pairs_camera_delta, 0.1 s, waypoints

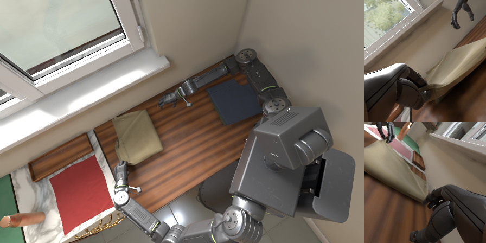R -84 -84 1098, -19 40 90, -97 6 -24, 57, tips 12 5 104, 18 74 105, 3 74 105, -10 74 102, -24 75 92. L -294 233 1016, -8 -15 99, 22 96 17, 0, tips 13 -40 101, 16 -52 106, 3 -49 105, -11 -45 103, -23 -45 92. Base. Camera 1068, -5 -37 -93

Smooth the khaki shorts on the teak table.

R: position x=+0 y=+0 z=+0 grip=+1 thumb thumb_x=+0 thumb_y=+0 thumb_z=+0 index index_x=+0 index_y=+0 index_z=+0 middle middle_x=+0 middle_y=-1 middle_z=+0 ring ring_x=+0 ring_y=+0 ring_z=+0 little little_x=+0 little_y=+1 little_z=+0 | L: position x=-11 y=-3 z=-25 rotation rx=-0.1 ry=+0.2 rz=+0.4 thumb thumb_x=+4 thumb_y=-24 thumb_z=-16 index index_x=+1 index_y=+21 index_z=-9 middle middle_x=+1 middle_y=+9 middle_z=-5 ring ring_x=+0 ring_y=+0 ring_z=+0 little little_x=+0 little_y=+0 little_z=+0 | base forward=+0 left=+0 turn_left=+0.0
